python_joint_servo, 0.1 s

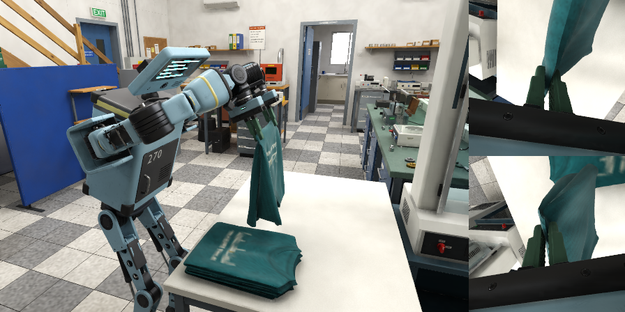R joints 129 24 -81 87 -94 97 -28, 561 -101 438, 42 0 -91, -91 -1 -42, 7. L joints 135 26 -90 89 91 -91 -27, 557 112 437, 43 0 -90, -90 -1 -43, 7. Torso joints 469. Base. Camera 825 -1020 696, -34 88 -32, 94 35 -1
right.servo_j([2.253, 0.413, -1.418, 1.511, -1.645, 1.686, -0.491])
right.gripper.move(0.007)
left.servo_j([2.357, 0.455, -1.566, 1.550, 1.590, -1.585, -0.463])
left.gripper.move(0.007)
torso.move(0.469)
base.move(0.000, 0.000, 0.000)

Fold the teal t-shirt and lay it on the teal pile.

right.servo_j([2.254, 0.413, -1.418, 1.513, -1.646, 1.686, -0.488])
right.gripper.move(0.000)
left.servo_j([2.357, 0.457, -1.566, 1.553, 1.589, -1.585, -0.464])
left.gripper.move(0.000)
base.move(-0.007, -0.033, 0.000)
